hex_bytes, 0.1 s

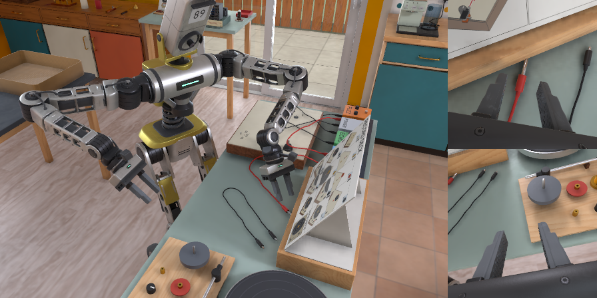R -228 768 855, 71 64 -31, -40 0 -92, 41. L 203 882 973, 29 84 -46, -85 0 -53, 40. Base. Camera 948, -1 58 82, 100 1 0

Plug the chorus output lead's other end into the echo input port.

800800800800800800A047D480783E800800800A3A800800800
